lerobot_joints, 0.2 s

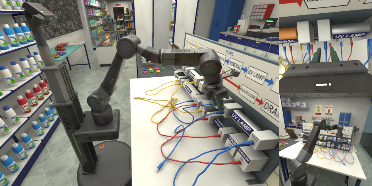R joints 23 42 46 9 71 -24, 692 -298 244, 39 0 -92, 1 -100 1, 30. Torso joints 387. Base. Camera 305 -789 635, 4 86 -51, 100 -7 -5
{"j1.pos": 22.6, "j2.pos": 42.5, "j3.pos": 45.6, "j4.pos": 8.9, "j5.pos": 70.6, "j6.pos": -24.4, "grip.pos": 28, "t1.pos": 387.2, "forward.pos": 0.0, "left.pos": 0.0, "turn_left.pos": 0.0}

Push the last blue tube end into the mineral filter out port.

{"j1.pos": 22.7, "j2.pos": 42.0, "j3.pos": 45.2, "j4.pos": 8.9, "j5.pos": 71.7, "j6.pos": -24.3, "grip.pos": 28, "t1.pos": 387.1, "forward.pos": 0.1, "left.pos": 0.0, "turn_left.pos": 0.0}
